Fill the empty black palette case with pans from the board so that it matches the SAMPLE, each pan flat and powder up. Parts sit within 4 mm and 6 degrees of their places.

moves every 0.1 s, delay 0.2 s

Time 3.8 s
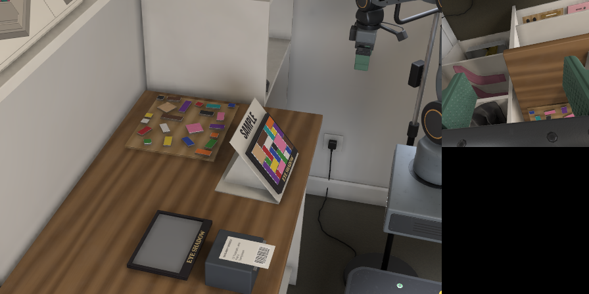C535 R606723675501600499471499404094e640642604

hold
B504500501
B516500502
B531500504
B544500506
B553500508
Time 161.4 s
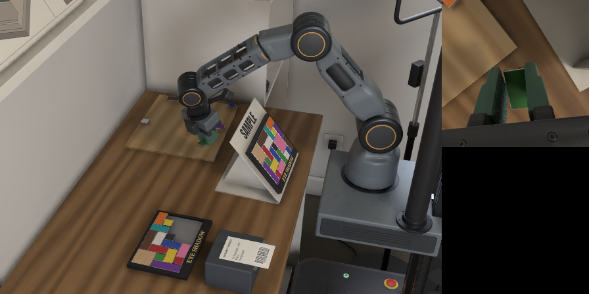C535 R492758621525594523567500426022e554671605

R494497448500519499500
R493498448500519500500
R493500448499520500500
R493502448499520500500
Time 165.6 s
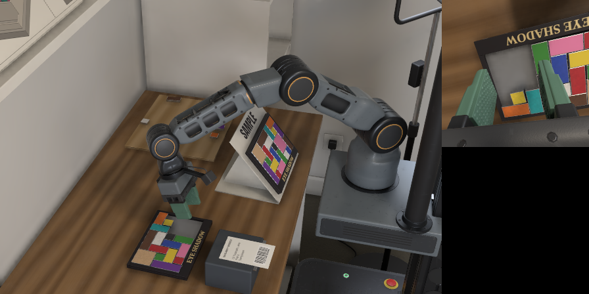C535 R481759556528595489462500407052e545682586

R500488553502512504500
R500491553502512504500
R499492554503512503500
R499494554503512503500
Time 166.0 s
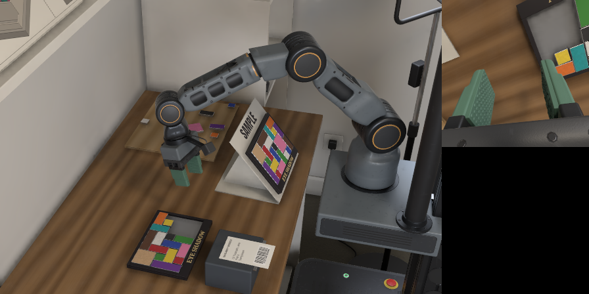C535 R481753578521597487447500415052e550674596

R500496553503512503500
R500499554503512503500
R499500555503512503500
R500502554503512503500
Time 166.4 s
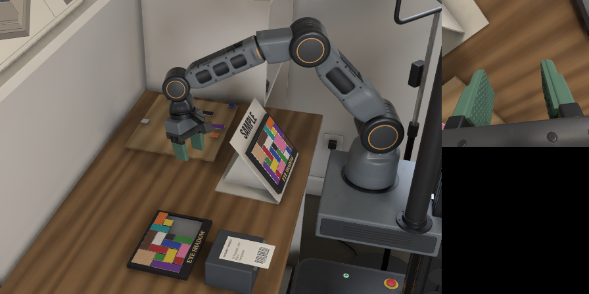C535 R481750601514598488432500426052e554671605

R500504554504512503500
R500506555504512502500
R500507555504512502500
R500510554504511502500
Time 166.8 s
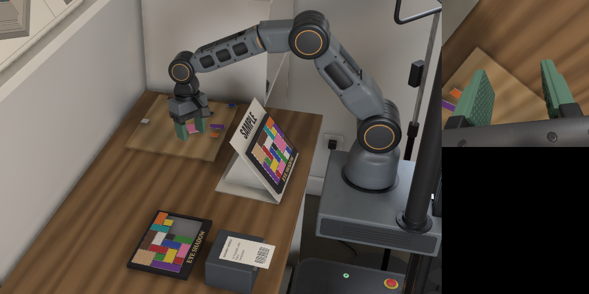C535 R481752625508599490420500440052e554672614

R500512553504511502500
R499516552504512502500
R500519550504511502500
R500523545504510502500
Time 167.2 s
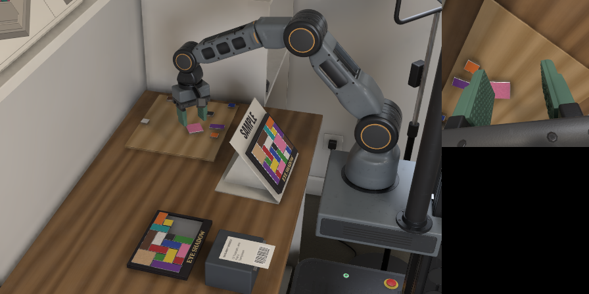C535 R480756648504600494411501454052e552676623

R500527539503508501500
R499528529502506501500
R500526519502504501500
R500521509
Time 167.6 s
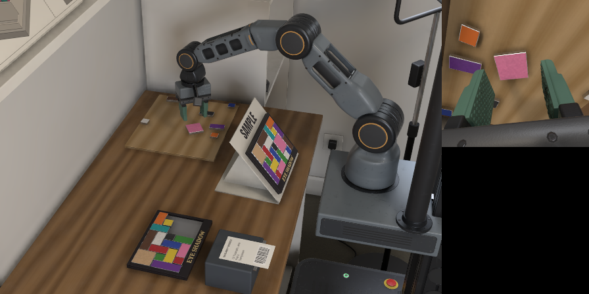C535 R481767666502600498406501467052e549684631

R500515504501501500500
R500508501
hold
hold
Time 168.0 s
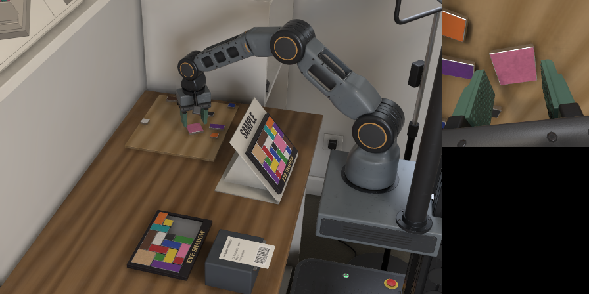C535 R481775670501600500405501470052e547687633

hold
R500504500
R500508500
R500511500
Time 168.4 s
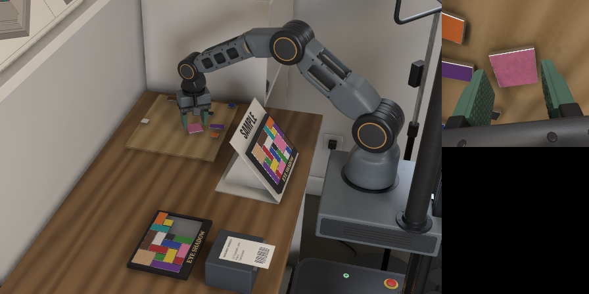C535 R481775670501600500405501470052e547687633

R500510500
R500507500
R500503500
hold
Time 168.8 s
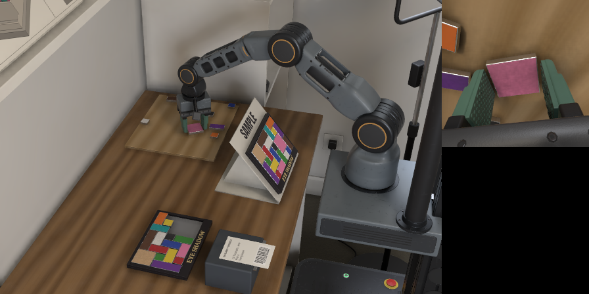C535 R481779670501600500405501470052e546689634

hold
R500500500500500500460
R500500500500500500460
R500500500500500500460
R500500500500500500460
R500500500500500500490
